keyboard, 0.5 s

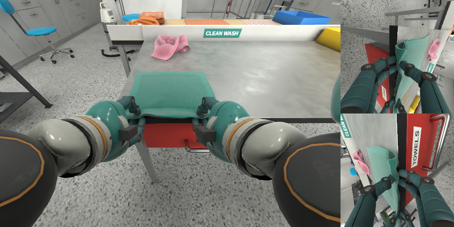R 74 220 185, -10 63 77, 0 78 -63, 3, tips 0 -11 147, 12 11 147, -12 8 148. L -82 222 186, 10 64 76, -1 -76 65, 4, tips 0 13 146, 12 -9 147, -12 -7 147. Base. Head 0 48. Camera 1036, 0 74 67, 100 0 0

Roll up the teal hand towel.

R> r1 x3 thumb 0 -2 0 index 0 -4 0 middle 0 2 0 L> r1 x4 index 0 5 0 middle 0 1 0
